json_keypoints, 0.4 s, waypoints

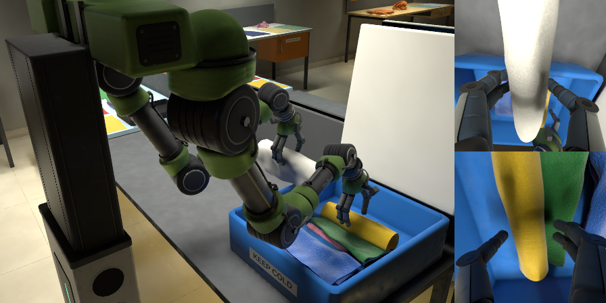R 669 -97 897, 0 -9 -100, -100 -1 0, 73, tips 0 -46 146, 12 45 147, -12 45 147. L 597 135 1038, 0 0 -100, 100 0 0, 50, tips 0 33 144, 12 -35 147, -12 -34 147. Base. Camera -266 -772 1644, 51 75 -42, 82 -58 -4
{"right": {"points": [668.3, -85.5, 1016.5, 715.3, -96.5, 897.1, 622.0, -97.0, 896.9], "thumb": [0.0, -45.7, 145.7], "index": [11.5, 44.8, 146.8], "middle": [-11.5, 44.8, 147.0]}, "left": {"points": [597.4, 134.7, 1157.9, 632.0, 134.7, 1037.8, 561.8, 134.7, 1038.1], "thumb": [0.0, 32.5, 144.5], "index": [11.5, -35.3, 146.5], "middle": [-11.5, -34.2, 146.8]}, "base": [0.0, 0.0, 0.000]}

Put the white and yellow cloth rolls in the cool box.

{"right": {"points": [665.9, -99.5, 1058.8, 713.2, -104.3, 939.1, 620.0, -104.9, 938.6], "thumb": [0.0, -46.1, 145.4], "index": [11.5, 45.2, 146.8], "middle": [-11.5, 45.3, 147.0]}, "left": {"points": [597.1, 134.7, 1159.3, 624.3, 134.5, 1039.2, 569.1, 134.5, 1039.4], "thumb": [0.0, 7.4, 136.4], "index": [11.5, -13.7, 141.8], "middle": [-11.5, -12.5, 141.7]}, "base": [0.1, -0.1, 0.000]}
